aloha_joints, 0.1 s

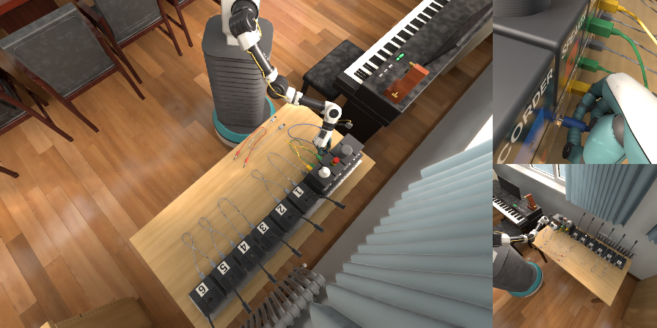R joints 36 23 52 -26 -85 129, 511 -579 34, 35 -29 -89, -65 -76 0, 1, tips 17 35 106, 18 57 108, 7 45 63, -10 43 56, -22 42 51. Torso joints 325. Base. Camera 151 -1120 1199, -4 34 -94, 99 12 0
[0.636, 0.394, 0.916, -0.455, -1.490, 2.247, 0.02, 0.017, 0.035, 0.106, 0.018, 0.057, 0.108, 0.007, 0.045, 0.063, -0.010, 0.043, 0.056, -0.022, 0.042, 0.051, 0.325, 0.000, 0.000, 0.000]

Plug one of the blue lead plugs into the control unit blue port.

[0.632, 0.395, 0.924, -0.453, -1.495, 2.243, 0.07, 0.017, 0.030, 0.106, 0.018, 0.061, 0.108, 0.007, 0.045, 0.063, -0.010, 0.043, 0.056, -0.021, 0.041, 0.052, 0.325, 0.000, 0.000, 0.000]
